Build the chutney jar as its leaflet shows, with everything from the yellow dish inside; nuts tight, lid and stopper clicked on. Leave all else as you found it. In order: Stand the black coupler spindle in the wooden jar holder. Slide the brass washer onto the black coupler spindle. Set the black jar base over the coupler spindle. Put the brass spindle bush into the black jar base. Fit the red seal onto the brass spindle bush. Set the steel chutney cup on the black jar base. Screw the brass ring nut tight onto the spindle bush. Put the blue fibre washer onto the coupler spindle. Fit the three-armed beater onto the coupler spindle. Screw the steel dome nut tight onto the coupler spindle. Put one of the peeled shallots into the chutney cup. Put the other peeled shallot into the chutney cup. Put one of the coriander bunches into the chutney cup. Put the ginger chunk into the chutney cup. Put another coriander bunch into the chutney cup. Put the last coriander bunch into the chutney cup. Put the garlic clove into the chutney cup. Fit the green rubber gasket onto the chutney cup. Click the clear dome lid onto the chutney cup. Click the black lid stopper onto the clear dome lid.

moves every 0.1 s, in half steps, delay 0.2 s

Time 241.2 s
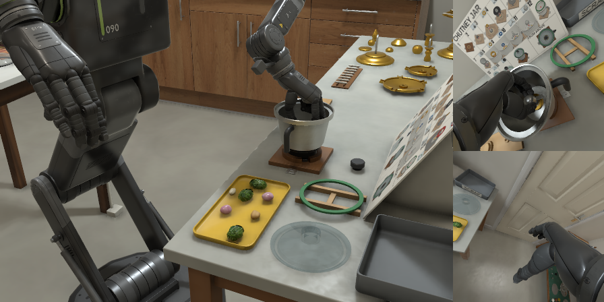C527 R444566403500600500576500435096t515488623i521606624m504606625r487607622l472604602e356552427 L542624522500600501417499556017t516468624i523437625m506435625r490460561l479461555e543547609

L501498501497578500500r500499498l500499498
L501498501497566500500r500499498
L501498501499562501500
L503498500499554501500t498491497i499503499r500499499l500499499
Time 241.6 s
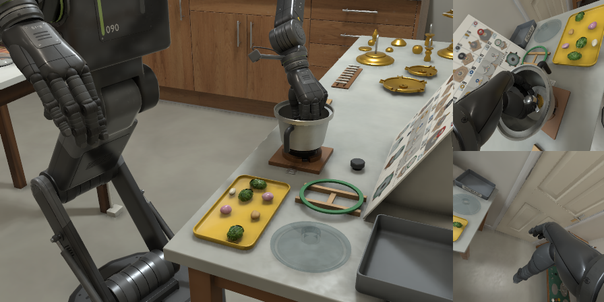C527 R444566403500600500576500435096t515488623i521606624m504606625r487607622l472604602e356552427 L542624522500600501468499595016t516468624i524438625m506435625r490460558l479460552e541540615

L506498500500550500500t498489496i499504498e504482484
L504498499499548499500r499499499l500499499e501508496
L503498500500548500500i499504499r499499499l500499499e500532503
L501498501500552500500
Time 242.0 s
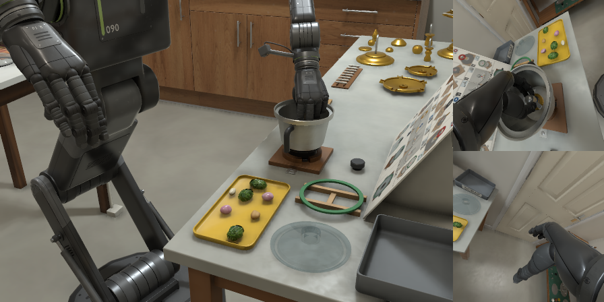C527 R444566403500600500576500435096t515488623i521606624m504606625r487607622l472604602e356552427 L542624522500600501501499600016t516468624i524438625m506435625r490459557l478459551e542536613

L501498501500568500500e504550487
L501498499500582500500e508554472
L501498499499596501500
L501498499500608500500
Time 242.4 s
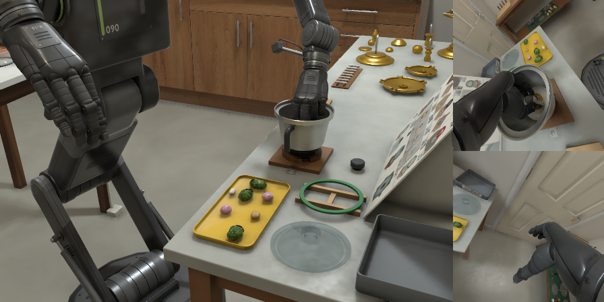C527 R444566403500600499576500435096t515488623i521606624m504606625r487607622l472604602e356552427 L543624522501600500545499589016t516468624i524438625m506435625r490458556l478458551e543546611

L500498500500618500500e520516404
L499498499501620501500
L499498499503620500500e510504391
L499498499503620500500
